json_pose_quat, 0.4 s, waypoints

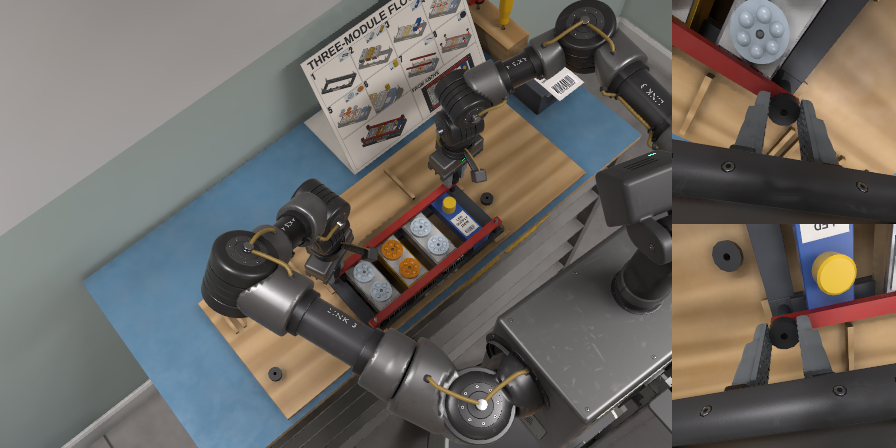R 513 -88 82, -1 0 -100, -8 100 0, 25. L 490 241 80, 0 0 -100, -44 90 0, 27. Base. Camera -57 468 1499, 40 -18 -90, -57 -82 -9
{"right": {"position": [0.513, -0.088, 0.082], "rotation": [0.003, 0.038, -0.999, -0.001], "gripper": 0.025}, "left": {"position": [0.490, 0.241, 0.080], "rotation": [0.000, -0.225, 0.974, 0.000], "gripper": 0.027}, "base": [0.000, 0.000, 0.000]}

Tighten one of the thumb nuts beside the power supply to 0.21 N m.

{"right": {"position": [0.513, -0.087, 0.081], "rotation": [0.003, 0.302, -0.953, -0.001], "gripper": 0.040}, "left": {"rotation": [0.000, -0.478, 0.879, 0.000], "gripper": 0.042}}
